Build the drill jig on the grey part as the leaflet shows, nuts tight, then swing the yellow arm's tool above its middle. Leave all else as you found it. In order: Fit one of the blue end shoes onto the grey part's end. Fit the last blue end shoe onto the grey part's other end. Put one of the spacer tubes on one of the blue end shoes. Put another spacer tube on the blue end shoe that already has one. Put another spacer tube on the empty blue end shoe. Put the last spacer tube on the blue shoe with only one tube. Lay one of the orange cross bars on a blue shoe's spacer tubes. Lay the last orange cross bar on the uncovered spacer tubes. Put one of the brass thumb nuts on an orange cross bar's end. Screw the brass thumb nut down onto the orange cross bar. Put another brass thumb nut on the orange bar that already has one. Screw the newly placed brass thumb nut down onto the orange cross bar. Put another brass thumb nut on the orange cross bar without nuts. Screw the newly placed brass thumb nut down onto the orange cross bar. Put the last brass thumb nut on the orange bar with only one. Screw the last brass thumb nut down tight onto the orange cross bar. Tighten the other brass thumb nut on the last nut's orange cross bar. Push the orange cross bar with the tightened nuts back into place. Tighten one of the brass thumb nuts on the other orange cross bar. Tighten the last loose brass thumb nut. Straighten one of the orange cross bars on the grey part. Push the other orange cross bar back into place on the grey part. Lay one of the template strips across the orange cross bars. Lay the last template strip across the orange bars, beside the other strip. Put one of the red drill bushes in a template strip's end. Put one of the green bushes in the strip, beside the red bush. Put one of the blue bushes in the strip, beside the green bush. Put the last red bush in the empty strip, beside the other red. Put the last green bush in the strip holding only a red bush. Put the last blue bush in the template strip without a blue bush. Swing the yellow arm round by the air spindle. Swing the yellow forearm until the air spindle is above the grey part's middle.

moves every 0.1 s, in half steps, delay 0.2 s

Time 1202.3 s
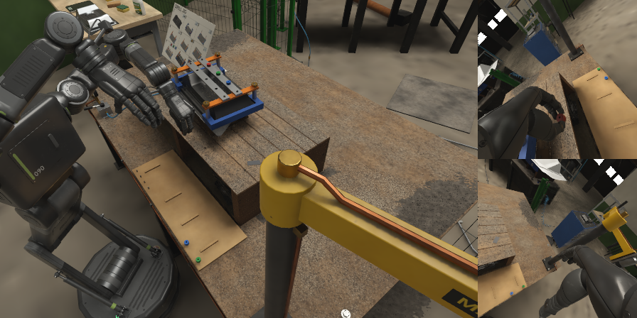C546 R431613399499600500594500466096t515488623i521606624m504606625r487607622l472604602e367593345 L436686476500600500427500569009t514466624i524440625m506443625r490457556l478458551e365634549

L509444602499500502500e443478504
L514458606500504500500e456490503
L514466606500506500500
L514470612502506501500
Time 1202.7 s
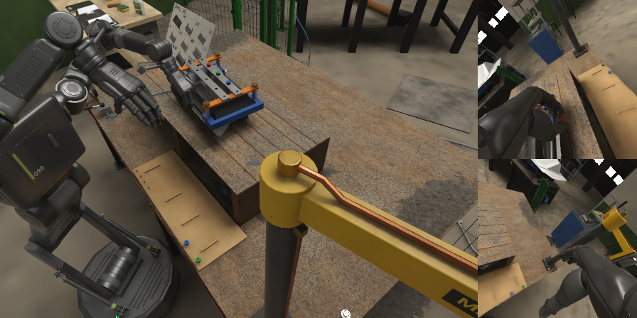C546 R431613399500600500594500466096t515488623i521606624m504606625r487607622l472604602e367593345 L438675497500600500427500569009t514466624i524440625m506443625r490457556l478458551e353628550

L513472609502506501500
L510472610
L507474612502504501500
L508474610502504501500
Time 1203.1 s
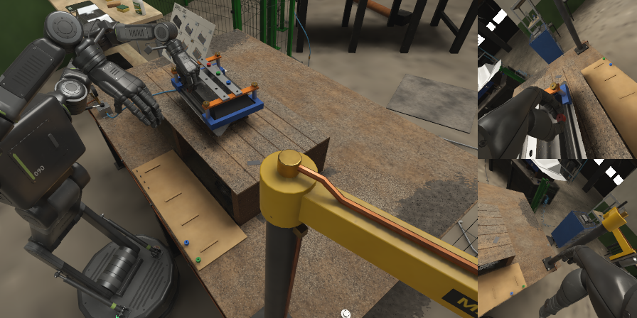C546 R431613399500600500594500466096t515488623i521606624m504606625r487607622l472604602e367593345 L440669520500600500430500571009t514466624i524440625m506443625r490457556l478458551e350629551

L507476612
L509480614500502500500
L506488609502504501500
L505502585
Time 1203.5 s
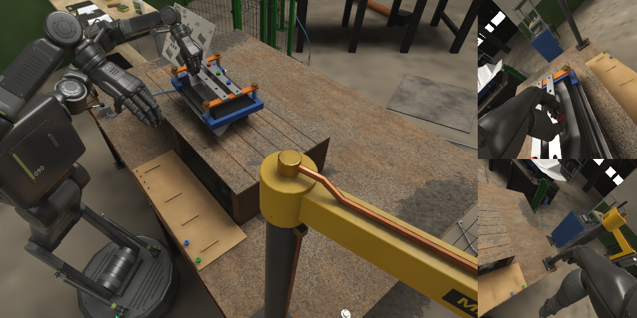C546 R431613399500600500594500466096t515488623i521606624m504606625r487607622l472604602e367593345 L442665544500600500432500573009t514466624i524440625m506443625r490457556l478458551e354632551

L503514555
L501512526502500501500
L500504506
hold
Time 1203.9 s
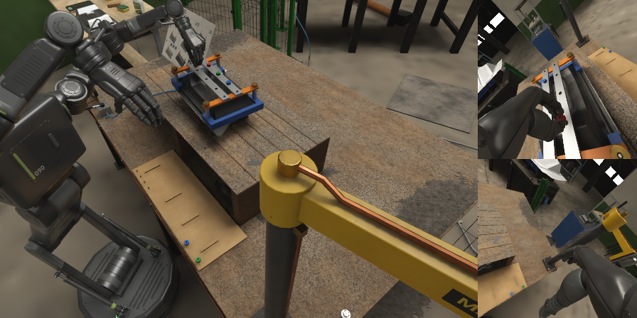C546 R431613399500600500594500466096t515488623i521606624m504606625r487607622l472604602e367593345 L443667557500600500433500574009t514466624i524440625m506443625r490457556l478458551e359634550

hold
Lt502486496
hold
hold
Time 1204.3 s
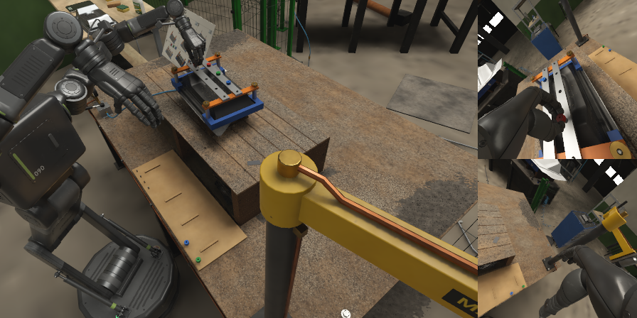C546 R431613399500600500594500466096t515488623i521606624m504606625r487607622l472604602e367593345 L443667557500600500433500574010t514466624i524440625m506443625r490457556l478458551e359634550

L501498496
hold
L500496496
hold
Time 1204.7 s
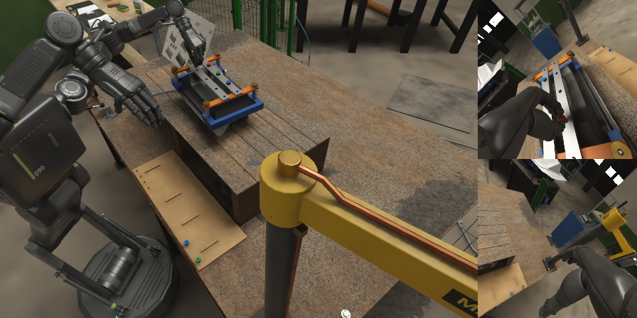C546 R431613399500600500594500466096t515488623i521606624m504606625r487607622l472604602e367593345 L443667557500600500433500574010t515466624i524440625m506443625r490457556l478458551e360634550

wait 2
L499500497498500499500
L500504500494500498500
L499508502493500495500
L499510502491500495500
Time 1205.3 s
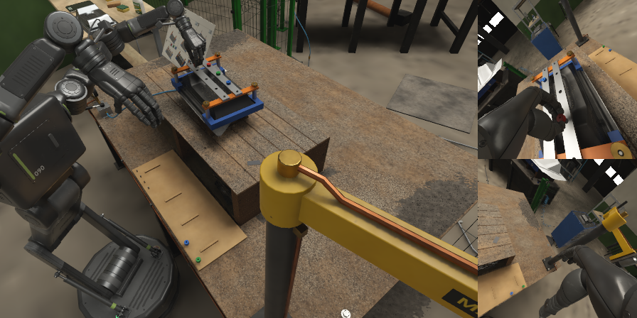C546 R431613399500600500594500466096t515488623i521606624m504606625r487607622l472604602e367593345 L443667557500600499433500574010t515466624i524440625m506443625r490457556l478458551e360635550

L499510502493500495500
L500510500494500498500
L499510497
L499510497
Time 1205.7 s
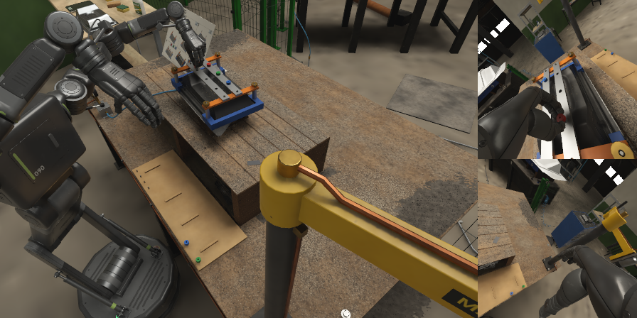C546 R431613399500600500594500466096t515488623i521606624m504606625r487607622l472604602e367593345 L443669558503600494433506574010t515466624i524440625m506443625r490457556l478458551e359635551

L499508497
L499496497
hold
hold
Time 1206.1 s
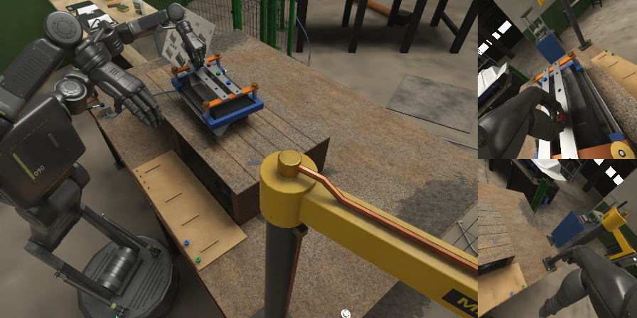C546 R431612399500600500594500466096t515488623i521606624m504606625r487607622l472604602e367593345 L443671558504600493433507574010t514466624i524440625m506443625r490457556l478458551e359635551

hold
hold
hold
L500498496
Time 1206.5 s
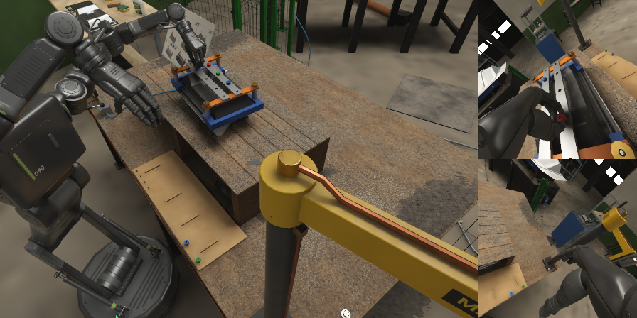C546 R431613399500600500594500466096t515488623i521606624m504606625r487607622l472604602e367593345 L443670558503600493433507574010t515466624i524440625m506443625r490457556l478458551e359635551

L500500494
L500502494
hold
L497500497
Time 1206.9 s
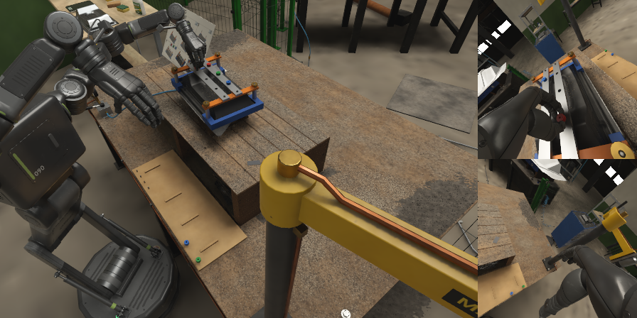C546 R431613399500600500594500466096t515488623i521606624m504606625r487607622l472604602e367593345 L443670557503600493433507574010t515466624i524440625m506443625r490457556l478458551e359635551

L496500499
L498502499
hold
L501502496
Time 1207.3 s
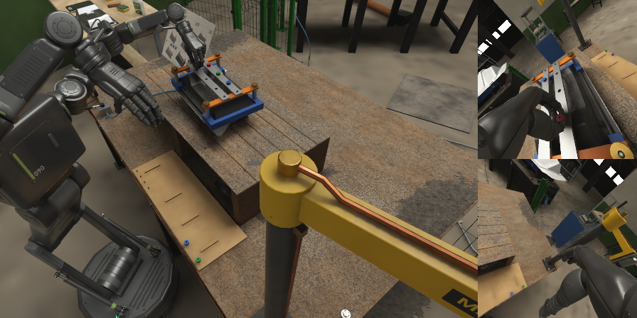C546 R431613399500600500594500466096t515488623i521606624m504606625r487607622l472604602e367593345 L443670557503600493433507574010t515466624i524440625m506443625r490457556l478458551e358635551

L501502496
hold
L498502495
L497502497
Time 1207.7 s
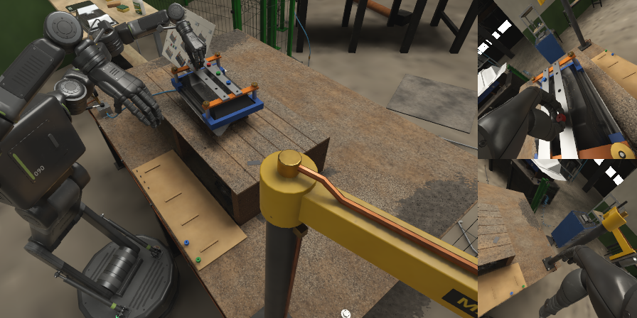C546 R431613399500600500594500466096t515488623i521606624m504606625r487607622l472604602e367593345 L444671557503600493433507574010t515466624i524440625m506443625r490457556l478458551e359635551

L496502499
hold
L499504497
hold
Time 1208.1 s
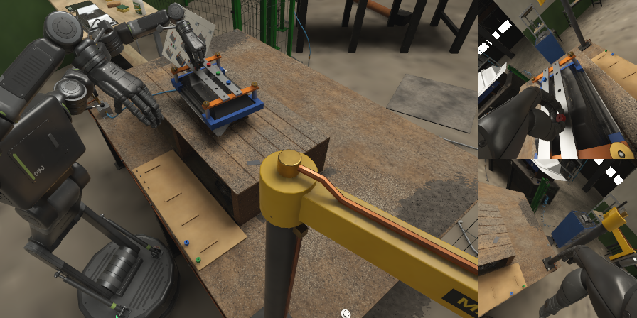C546 R431613399500600500594500466096t515488623i521606624m504606625r487607622l472604602e367593345 L443670557503600493433507574010t514466624i524440625m506443625r490457556l478458551e358635551

L499506497
L499508497
hold
L499498497
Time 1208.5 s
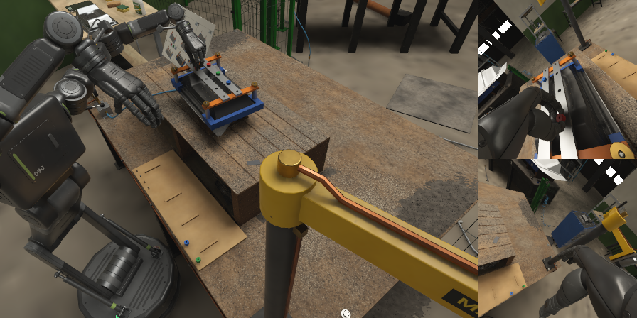C546 R431613399500600500594500466096t515488623i521606624m504606625r487607622l472604602e367593345 L443671557504600493433507574009t514466624i524440625m506443625r490457556l478458551e358635551

hold
hold
hold
hold
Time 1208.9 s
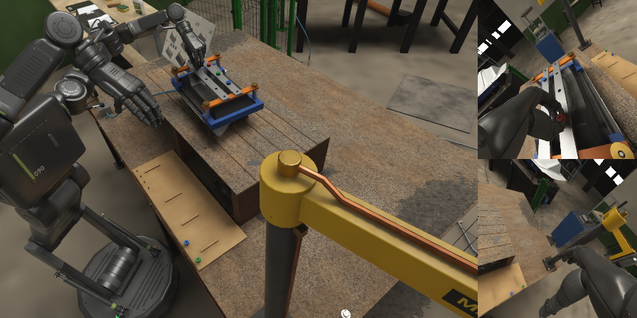C546 R431613399500600500594500466096t515488623i521606624m504606625r487607622l472604602e367593345 L443671557503600493433507574010t515466624i524440625m506443625r490457556l478458551e359635551

hold
hold
L499500497502500501500
hold
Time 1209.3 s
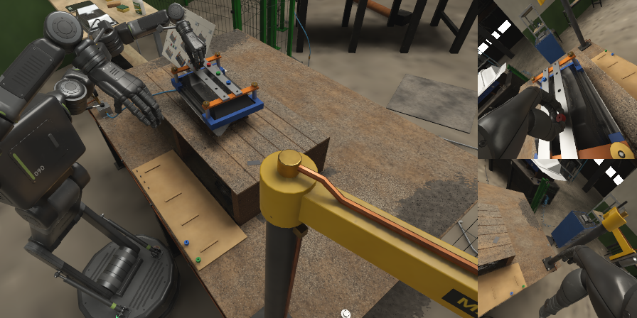C546 R431613399500600500594500466096t515488623i521606624m504606625r487607622l472604602e367593345 L443671557503600493433507574010t514466624i524440625m506443625r490457556l478458551e359635551

hold
L501500498
L501502496
hold
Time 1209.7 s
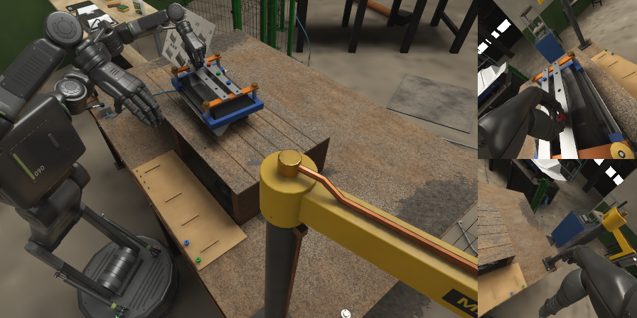C546 R431613399500600500594500466096t515488623i521606624m504606625r487607622l472604602e367593345 L443671557503600494433506574010t515466624i524440625m506443625r490457556l478458551e359635551

L498500495
L498500495
hold
L498502495
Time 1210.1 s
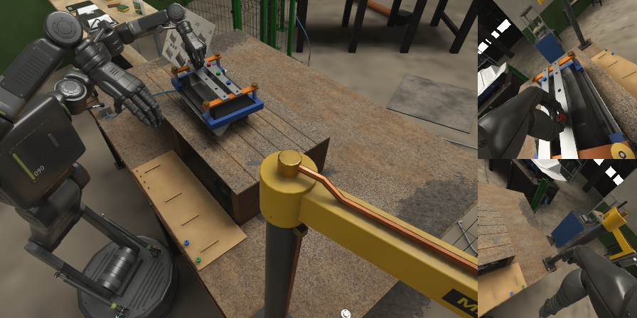C546 R431613399500600500594500466096t515488623i521606624m504606625r487607622l472604602e367593345 L443671557503600494433506574010t514466624i524441625m506443625r490457556l478458551e358635551

hold
L497498497
hold
L496498499
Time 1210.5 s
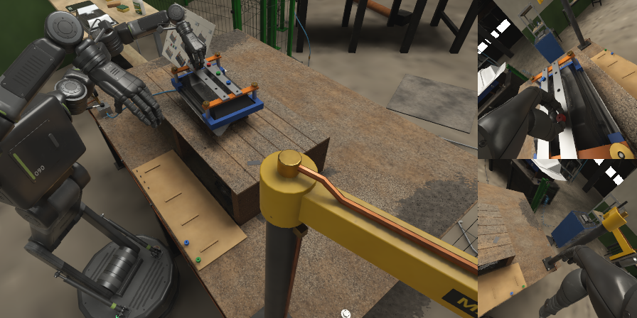C546 R431613399500600500594500466096t515488623i521606624m504606625r487607622l472604602e367593345 L443671557503600494433506574010t514466624i524441625m506443625r490457556l478458551e358635551

L498498499
L500498500
hold
L499498497
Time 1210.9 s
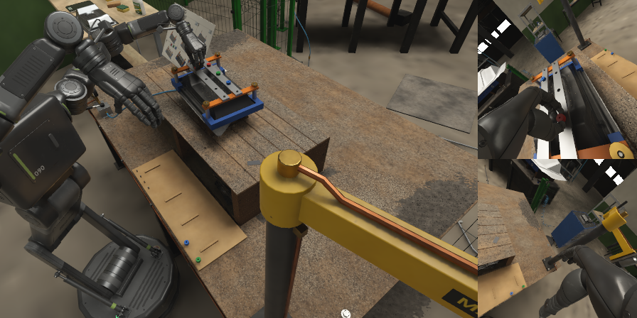C546 R431613399500600500594500466096t515488623i521606624m504606625r487607622l472604602e367593345 L443671557503600494433506574010t515466624i524441625m506443625r490457556l478458551e358635551

L500500496
L500502496
hold
hold
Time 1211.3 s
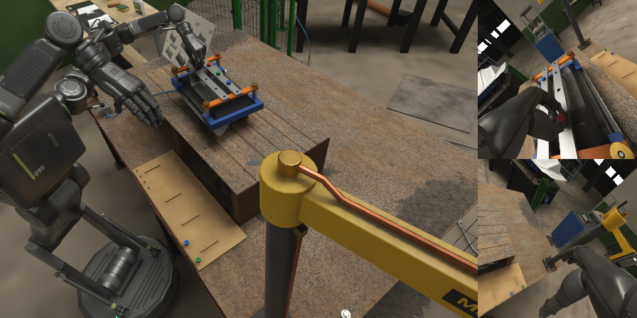C546 R431613399500600500594500466096t515488623i521606624m504606625r487607622l472604602e367593345 L443672557503600494433506574010t515466624i524441625m506443625r490457556l478458551e358635551

L499498497
hold
Lt501489497i499506498m500504498
Lt500497499i500502499m500501499
Lt500501500i500499500m500499500
Lt500501500i500498500m500499500
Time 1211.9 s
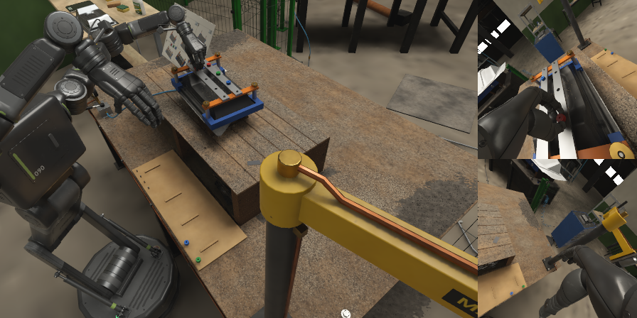C546 R431613399500600500594500466096t515488623i521606624m504606625r487607622l472604602e367593345 L443672557503600494433506574011t514467624i524440625m506442625r490457556l478458551e358635551

Lt500502500i500498500m500498500
Lt500502500i500498500m500498500
Lt500506500i500494500m500492500r500501502l500501501
Lt501508500i500492500m500490500r500502504l500502504
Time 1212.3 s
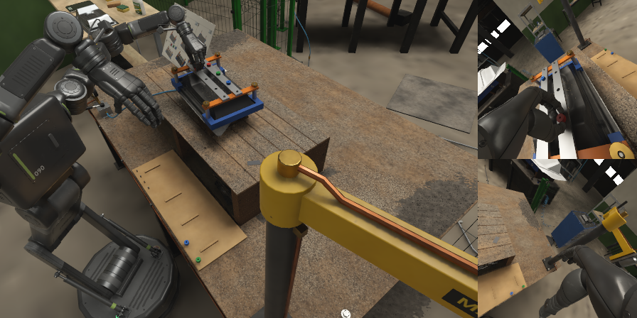C546 R431613399500600500594500466096t515488623i521606624m504606625r487607622l472604602e367593345 L443672557503600494433506574015t514469624i524438625m506440625r490457556l478458551e358635551

Li500494500r500503505l501502506
Lt501505500r500501506
hold
Lt500502500r500499503l500500502
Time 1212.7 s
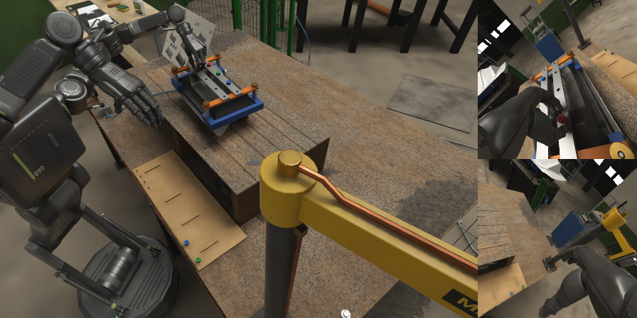C546 R431613399500600500594500466096t515488623i521606624m504606625r487607622l472604602e367593345 L443672557503600494433506574031t515477624i524430625m506430625r490460561l479461556e358635551

Lr500500502
Lr500500502l500500502
hold
L499494497r500501501
L499486497
L499472497t500499500
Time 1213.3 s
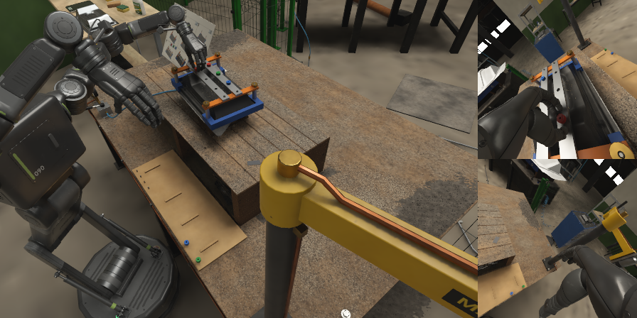C546 R431613399500600500594500466096t515488623i521606624m504606625r487607622l472604602e367593345 L443672557503600494433506574033t515478624i524430625m506430625r490459566l478461559e358635551

L499462491t500498500
L496466471
L493476444
L489490415500498500500
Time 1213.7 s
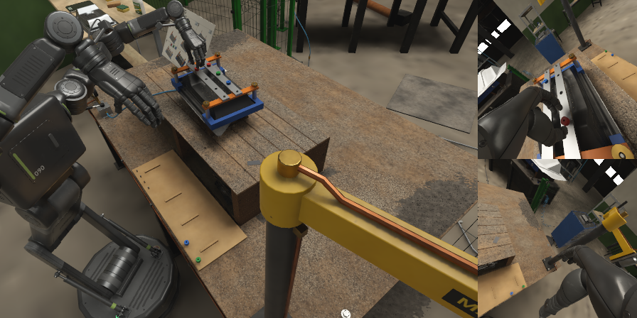C546 R431613399500600500594500466096t515488623i521606624m504606625r487607622l472604602e367593345 L443666555503600494433506574032t515477624i524430625m506430625r490460566l478461559e358635551

L486502394
L485514386500498500500
L486518384500498500500
L487522386
